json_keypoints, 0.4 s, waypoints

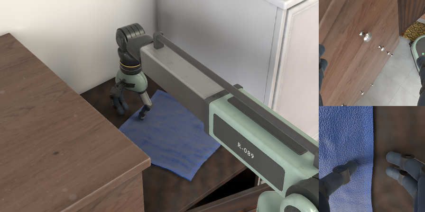R 443 -697 885, 4 1 -100, 88 -47 3, 42, tips 0 -30 146, 12 28 146, -12 28 146. L 475 -34 1135, 13 -56 -82, -90 28 -34, 126, tips 0 75 145, 12 -74 147, -12 -74 147. Camera 304 404 1866, 4 -75 -66, -100 -4 -2
{"right": {"points": [438.3, -698.7, 1004.5, 416.0, -682.7, 883.7, 470.1, -711.8, 885.5], "thumb": [0.0, -30.1, 145.7], "index": [11.5, 28.5, 146.3], "middle": [-11.5, 28.5, 146.3]}, "left": {"points": [459.4, 33.3, 1232.6, 409.3, -14.1, 1110.3, 540.8, -54.7, 1159.4], "thumb": [0.0, 75.2, 145.4], "index": [11.5, -74.1, 146.5], "middle": [-11.5, -74.1, 146.5]}}

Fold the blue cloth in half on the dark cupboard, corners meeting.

{"right": {"points": [438.0, -698.4, 995.9, 416.2, -682.5, 875.1, 469.8, -711.5, 877.0], "thumb": [0.0, -29.6, 145.4], "index": [11.5, 28.9, 146.4], "middle": [-11.5, 28.9, 146.4]}, "left": {"points": [459.2, 33.3, 1232.6, 409.0, -14.1, 1110.3, 540.5, -54.8, 1159.4]}}
